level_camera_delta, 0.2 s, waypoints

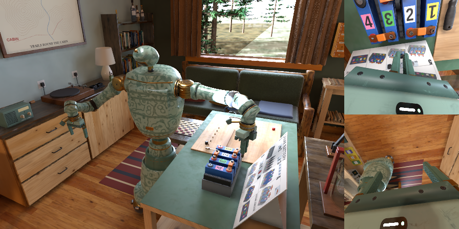R -648 753 1365, 3 100 9, -93 -1 36, 110. L 326 610 919, -1 100 0, 73 0 69, 9. Base. Camera 802, -1 41 91, 100 2 0

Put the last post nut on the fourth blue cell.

R500500500500500500500 L452508466500475501491 B500500500
